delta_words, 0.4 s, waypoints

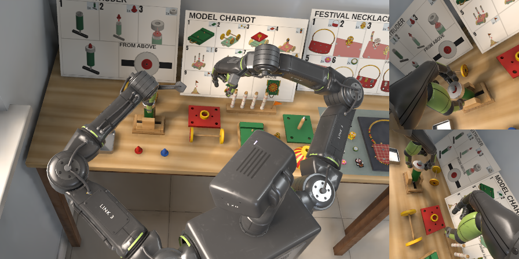R 166 928 835, -1 100 0, -70 0 72, 20, tips 15 22 124, 15 71 125, 6 43 74, -10 40 66, -21 39 60. L -59 1003 824, 0 100 0, 8 0 -100, 41, tips 15 -19 124, 24 -74 126, 6 -75 126, -10 -40 65, -21 -39 59. Base. Camera 1132, 7 81 59, 100 -9 0

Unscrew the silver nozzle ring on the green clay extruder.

R right 1 tipaway 0 open 1t500500500i501500500m499500500r500500500l501500499 L left 2 away 1 cw 45 close 1t500500500i500501500m500501500r500500501l500500500 B500500500
